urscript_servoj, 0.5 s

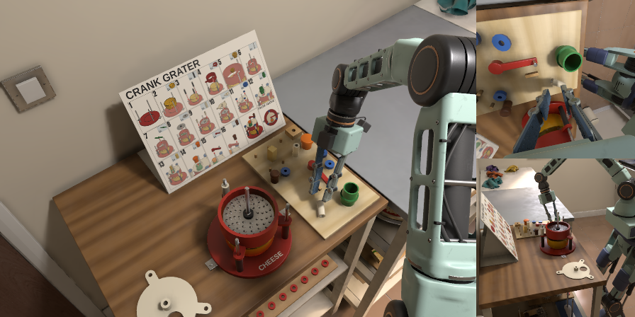R joints 46 43 15 95 1 66 50, 408 -204 73, -20 37 -91, -98 -14 16, 29. Torso joints 396. Base. Camera 48 268 889, 54 -35 -77, -59 -81 -5
servoj([0.8037, 0.7449, 0.2626, 1.6498, 0.0261, 1.1490, 0.8736])
rq_move(202)
set_torso([0.396])
set_base([0.000, 0.000, 0.0000])

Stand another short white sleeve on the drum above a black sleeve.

servoj([0.8074, 0.9164, 0.3266, 1.4044, -0.0554, 1.4190, 0.6196])
